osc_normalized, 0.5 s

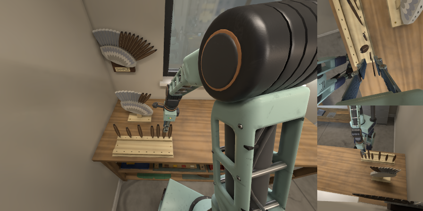R 356 280 169, -3 8 -100, 92 38 0, 30. Base. Head 24 45. Camera -5 168 737, 65 29 -71, 41 -91 0

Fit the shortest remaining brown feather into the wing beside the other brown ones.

[0.001, 0.002, -0.107, -0.003, 0.004, -0.003, 0.57, 0.000, 0.000, 0.000, 0.000, 0.000]
